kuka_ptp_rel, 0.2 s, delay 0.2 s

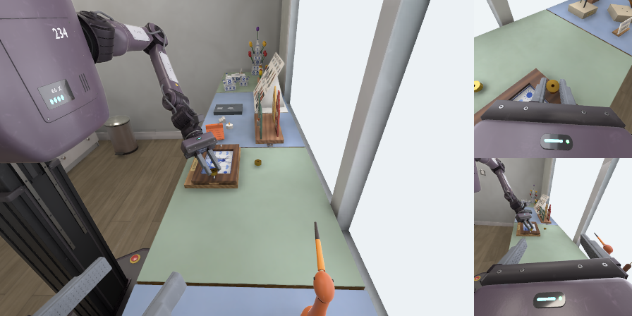R joints 20 106 -73 112 41 63 -119, 364 -302 248, 33 94 -7, 91 -30 29, 110. L joints 65 83 -121 129 8 -7 -128, 370 152 66, 52 -62 -59, -76 -65 0, 26. Torso joints 707. Base. Camera 494 -423 482, -6 84 -54, 100 5 -4

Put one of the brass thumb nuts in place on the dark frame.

L: PTP_REL {A1 -0.39, A2 -0.40, A3 -0.15, A4 -0.58, A5 0.54, A6 0.25, A7 -0.17}
L: GRIP(18.0)
